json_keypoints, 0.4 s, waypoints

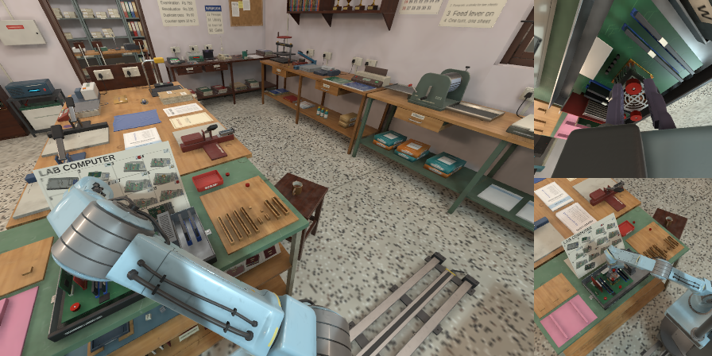R 603 321 99, 1 -1 -100, -66 -75 0, 27. Base. Camera 13 139 668, 67 -41 -62, -52 -85 0
{"arm": {"points": [602.6, 321.3, 219.5, 618.9, 338.0, 99.5, 588.1, 303.2, 99.5]}, "base": [0.0, 0.0, 0.000]}

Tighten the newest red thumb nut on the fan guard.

{"arm": {"points": [591.9, 323.9, 219.3, 588.0, 346.1, 99.2, 597.4, 300.5, 99.5]}, "base": [0.0, 0.1, 0.001]}
